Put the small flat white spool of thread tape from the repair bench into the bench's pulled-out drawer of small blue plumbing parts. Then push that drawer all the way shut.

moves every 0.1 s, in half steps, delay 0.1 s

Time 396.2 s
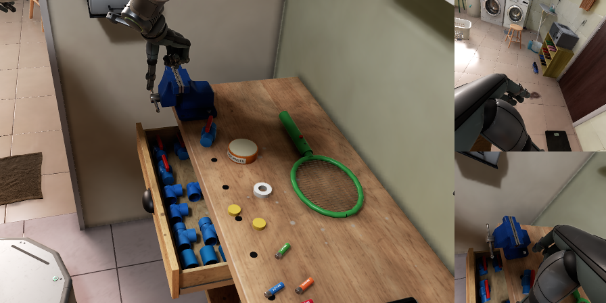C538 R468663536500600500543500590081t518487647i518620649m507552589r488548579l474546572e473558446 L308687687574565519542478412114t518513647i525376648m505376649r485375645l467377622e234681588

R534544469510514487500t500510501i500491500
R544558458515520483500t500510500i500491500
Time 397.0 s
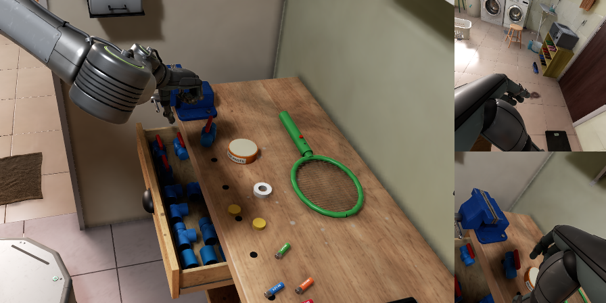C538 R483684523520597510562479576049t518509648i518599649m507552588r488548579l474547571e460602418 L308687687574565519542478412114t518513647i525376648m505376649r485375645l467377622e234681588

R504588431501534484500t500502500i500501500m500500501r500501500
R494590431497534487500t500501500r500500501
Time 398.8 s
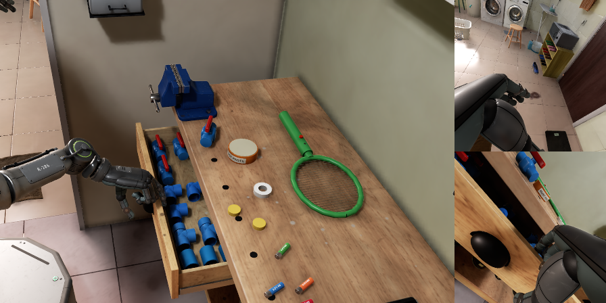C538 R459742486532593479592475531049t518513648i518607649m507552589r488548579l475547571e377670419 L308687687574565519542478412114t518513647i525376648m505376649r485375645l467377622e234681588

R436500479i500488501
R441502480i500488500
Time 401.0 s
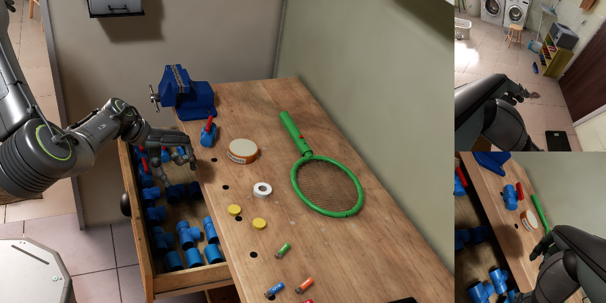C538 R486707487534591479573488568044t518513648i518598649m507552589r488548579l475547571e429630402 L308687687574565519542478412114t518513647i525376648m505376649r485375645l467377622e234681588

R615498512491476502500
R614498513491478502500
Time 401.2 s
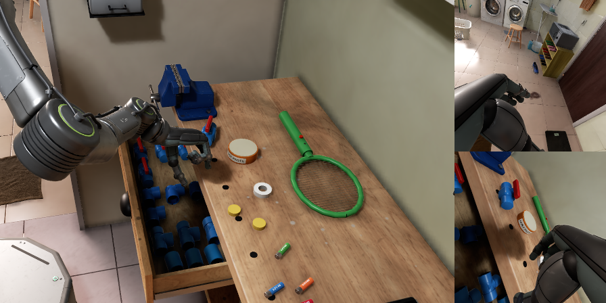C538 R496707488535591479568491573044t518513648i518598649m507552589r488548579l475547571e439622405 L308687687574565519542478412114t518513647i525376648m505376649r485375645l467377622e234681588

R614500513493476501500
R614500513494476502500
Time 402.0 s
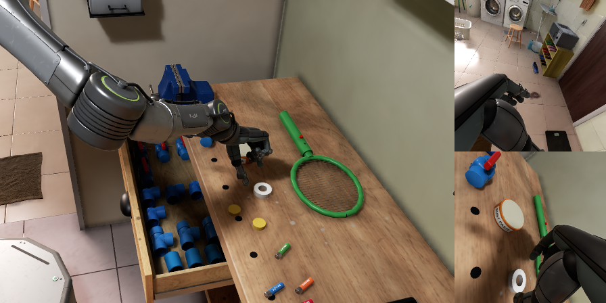C538 R532707492537591480548500588044t518513648i518598649m507552589r488548579l475547571e457616419 L308687687574565519542478412114t518513647i525376648m505376649r485375645l467377622e234681588

hold
hold
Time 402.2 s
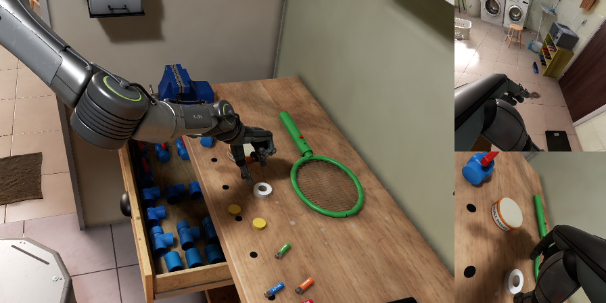C538 R534707493537591480547500588044t518513648i518598649m507552589r488548579l475547571e457617421 L308687687574565519542478412114t518513647i525376648m505376649r485375645l467377622e234681588

hold
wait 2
R498500497
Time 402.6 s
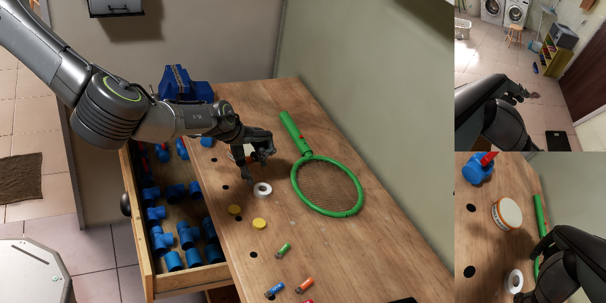C538 R534707493537591480547500588044t518513648i518598649m507552589r488548579l475547571e457617421 L308687687574565519542478412114t518513647i525376648m505376649r485375645l467377622e234681588

R496502495
hold
hold
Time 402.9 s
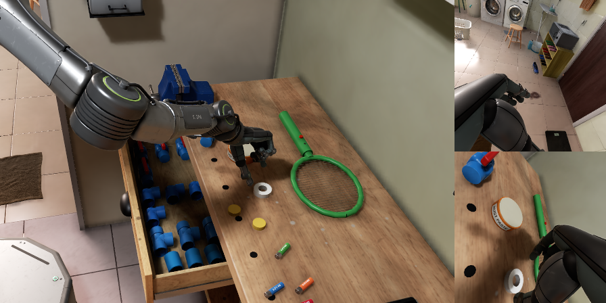C538 R534707492537591480547500588044t518513648i518598649m507552589r488548579l475547571e457617420 L308687687574565519542478412114t518513647i525376648m505376649r485375645l467377622e234681588

R497500500
hold
Rt500501500i500499500
R504514495
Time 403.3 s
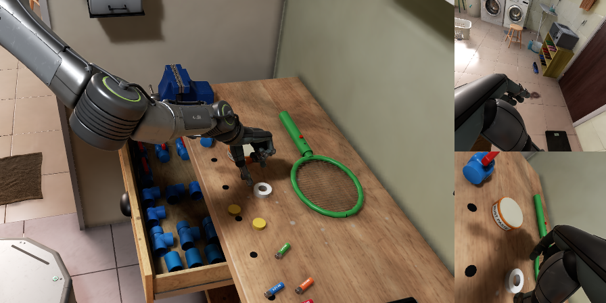C538 R533707492537591480547500588044t518513648i518598649m507552589r488548579l475547571e457617420 L308687687574565519542478412114t518513647i525376648m505376649r485375645l467377622e234681588

R513532490t501509500i501491500m500500498r500500498l500500499
R519546488500498500500t500502500i500498500m500500499r500500499l500500501
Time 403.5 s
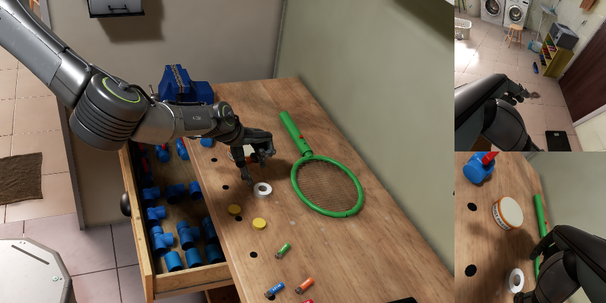C538 R534707492537591480547500588043t518514648i518597649m507552589r488548579l475547571e457618421 L308687687574565519542478412114t518513647i525376648m505376649r485375645l467377622e234681588

R520550490l500500501
R515544491t499498500m500500501r500500501
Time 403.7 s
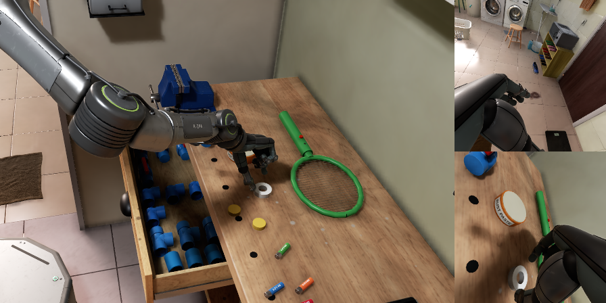C538 R536712491537591480546500589037t518518648i518593649m507552588r488548578l475547571e456622422 L308687687574565519542478412114t518513647i525376648m505376649r485375645l467377622e234681588

R512538493
R505526494
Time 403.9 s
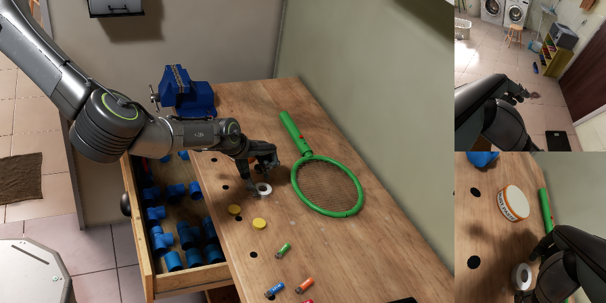C538 R537716490537591481546500589039t518516648i518595649m507552588r488548579l475547571e455627423 L308687687574565519542478412114t518513647i525376648m505376649r485375645l467377622e234681588

hold
R499504498
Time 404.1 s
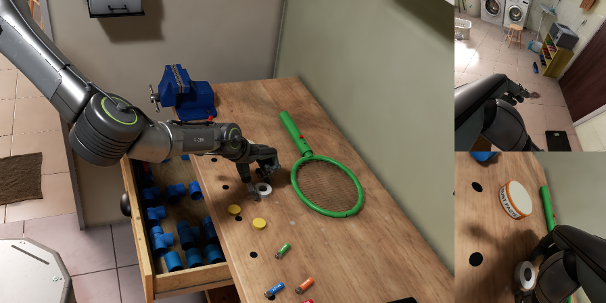C538 R538719490537591481546500589039t517517648i518595649m507552588r488548579l475547571e454630424 L308687687574565519542478412114t518513647i525376648m505376649r485375645l467377622e234681588

hold
hold
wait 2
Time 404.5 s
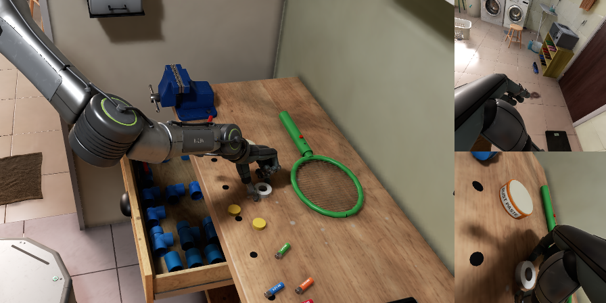C538 R538719490537591481546500589039t517517648i518595649m507552588r488548579l475547571e454630424 L308687687574565519542478412114t518513647i525376648m505376649r485375645l467377622e234681588

R499498498
hold
R500498497
hold
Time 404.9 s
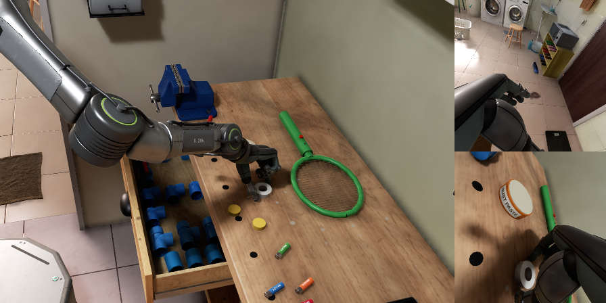C538 R538719490537591481546500589039t517517648i518595649m507552588r488548579l475547571e454630424 L308687687574565519542478412114t518513647i525376648m505376649r485375645l467377622e234681588

hold
hold
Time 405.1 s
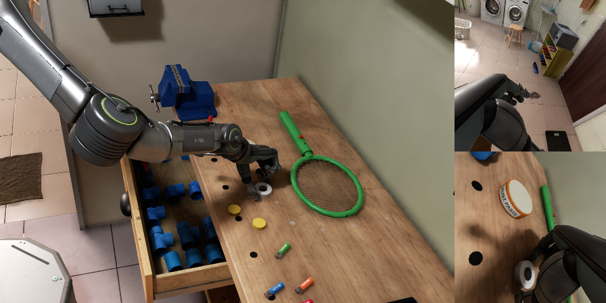C538 R538719490537591481546500589039t517517648i518595649m507552588r488548579l475547571e454630424 L308687687574565519542478412114t518513647i525376648m505376649r485375645l467377622e234681588

Rt500503500i500498500
Rt500506500i500495500
Ri500495500
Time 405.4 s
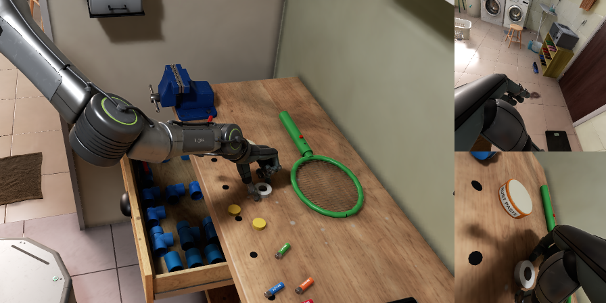C538 R538719490537591481546500589037t517518648i518594649m507552588r488548579l475547571e454630424 L308687687574565519542478412114t518513647i525376648m505376649r485375645l467377622e234681588

Rt500505500i500495500
Rt500504500i500495500
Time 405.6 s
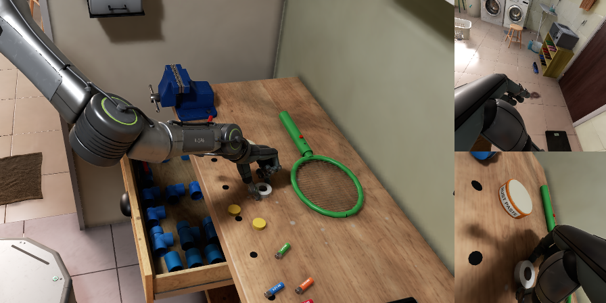C538 R539719490537591481546500589032t517522648i518591649m507552588r488548579l475547571e454630424 L308687687574565519542478412114t518513647i525376648m505376649r485375645l467377622e234681588

Rt501504500i500495500
R497500500t501501500i500499500
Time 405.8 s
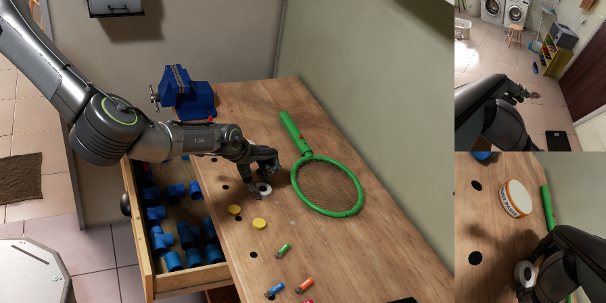C538 R539719490537591481546500589029t517523648i518588649m507552588r488548579l475547571e454630424 L308687687574565519542478412114t518513647i525376648m505376649r485375645l467377622e234681588

Rt501506499i501495499m500500499r500500499l500500499
Rt501511497i501490498m500500496r500500496l500500497
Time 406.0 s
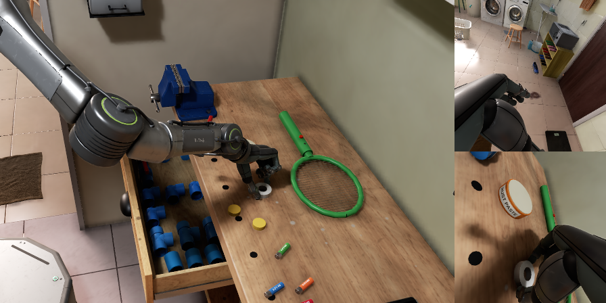C538 R538719490537591481546500589029t518524649i518588649m507552588r488548579l475547571e454630424 L308687687574565519542478412114t518513647i525376648m505376649r485375645l467377622e234681588

Rt500514497i501487498l501500497
R497494500m500500496r500500496l501501497
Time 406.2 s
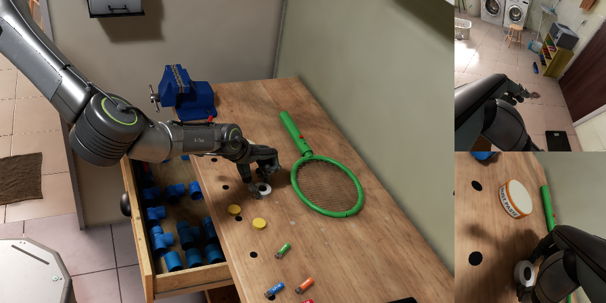C538 R538719490537591481546500589026t518525648i518587649m507552586r488548576l474547569e454630424 L308687687574565519542478412114t518513647i525376648m505376649r485375645l467377622e234681588

R494480502t501513498i501487498m500500496r500500497l501501497
R490458503500498500500m500500496r500500497l501501497
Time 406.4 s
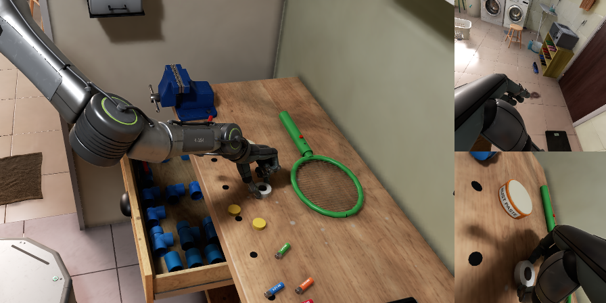C538 R538718490537591481546500589026t517526648i518587649m507552583r488548574l475547567e454630424 L308687687574565519542478412114t518513647i525376648m505376649r485375645l467377622e234681588

R482432506500492500500m500500496r500500497l500500497
R471416512500486500500m500500496r500501497l500500497
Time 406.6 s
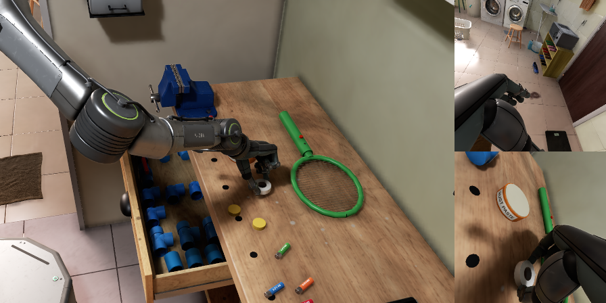C538 R538714490538591481546500589026t517526648i518587649m507552581r489548572l475548565e455627423 L308687687574565519542478412114t518513647i525376648m505376649r485375645l467377622e234681588

R451416528500476500500m500500496r500501497
R430432544500470500500r499501497l500501497
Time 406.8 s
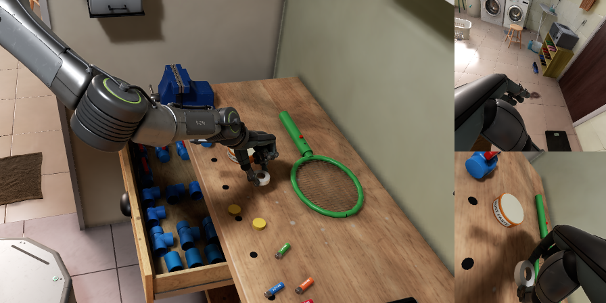C538 R535706491539591483541500591026t517526648i518587649m507552578r489548570l475548564e457618421 L308687687574565519542478412114t518513647i525376648m505376649r485375645l467377622e234681588

R411460561500466500500m500501498
R398484571500464500500r500501498
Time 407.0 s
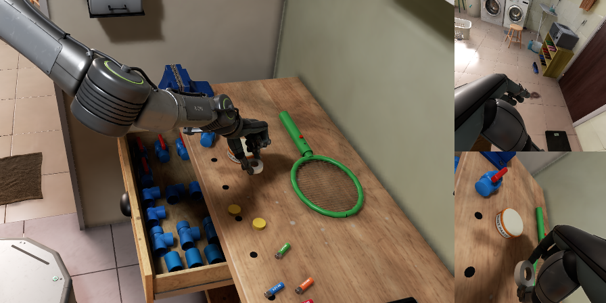C538 R529701496541590486532500595026t517526648i518587649m507552576r488549568l474548562e459609419 L308687687574565519542478412114t518513647i525376648m505376649r485375645l467377622e234681588

R392498576501462502500
R392502579501462502500m500501499r500502499l500501499
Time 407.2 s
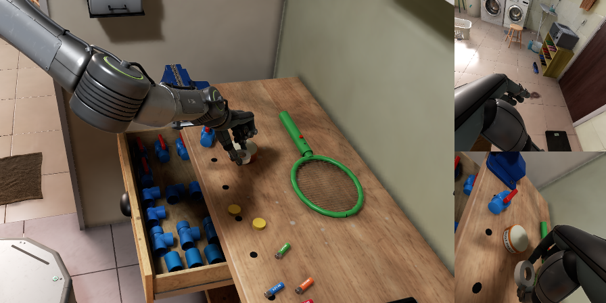C538 R520700503542590490522500598027t517526648i518587649m507553575r488549567l474549561e459607419 L308687687574565519542478412114t518513647i525376648m505376649r485375645l467377622e234681588

R392504579501462502500
R392506579501462502500
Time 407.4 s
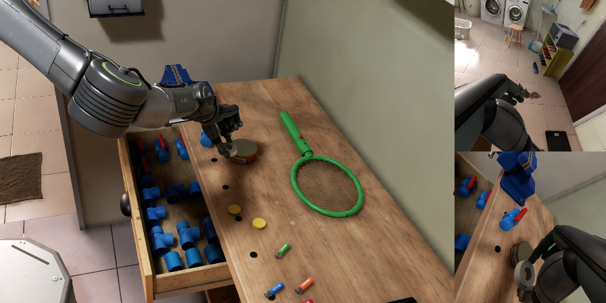C538 R511700510543590496510500599027t517526648i518587649m507553575r488550567l474549561e458609418 L308687687574565519542478412114t518513647i525376648m505376649r485375645l467377622e234681588

R392506579501460502500
R392504579501460502500
